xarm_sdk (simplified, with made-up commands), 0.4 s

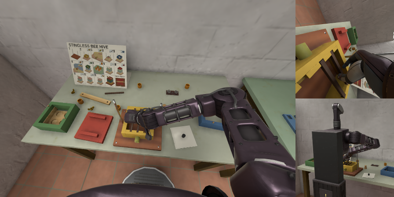R 398 109 91, 49 2 -87, -3 100 1, 10, tips 13 23 104, 13 55 106, 5 37 60, -8 34 54, -18 34 47. Base. Camera 125 5 643, 60 5 -80, 8 -100 0
arm.set_servo_cartesian([398.4, 108.5, 90.9, 179.1, 29.4, -179.0])
arm.set_gripper_position(106)
arm.move_thumb(12.7, 23.4, 104.5)
arm.move_index(12.7, 55.2, 105.6)
arm.move_middle(5.1, 36.9, 59.6)
arm.move_ring(-8.1, 34.5, 53.8)
arm.move_little(-18.4, 34.3, 47.5)
base.move(0.0, 0.0, 0.0)

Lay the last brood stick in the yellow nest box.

arm.set_servo_cartesian([358.3, 109.1, 139.9, 179.1, 29.4, -178.9])
arm.set_gripper_position(109)
arm.move_thumb(12.8, 22.8, 104.6)
arm.move_index(12.7, 55.3, 105.8)
arm.move_middle(5.4, 36.8, 62.6)
arm.move_ring(-8.1, 34.0, 54.5)
arm.move_little(-17.7, 32.5, 50.3)
base.move(-0.3, 0.2, 0.0)
